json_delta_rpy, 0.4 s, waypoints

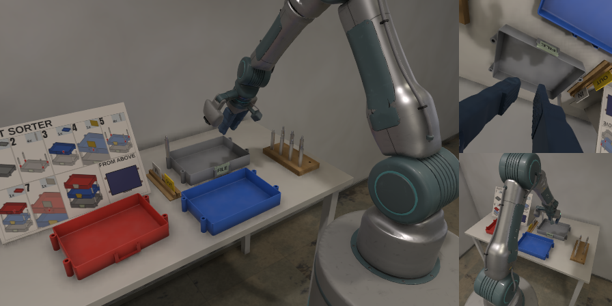R 626 188 956, 45 21 -87, -42 91 0, 25. Camera -382 499 1465, 83 -27 -49, -31 -95 0

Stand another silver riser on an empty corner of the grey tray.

{"arm": {"position": {"x": -53.4, "y": -140.4, "z": -10.0}, "rotation": {"roll": 0.0, "pitch": 0.6, "yaw": -2.9}}}
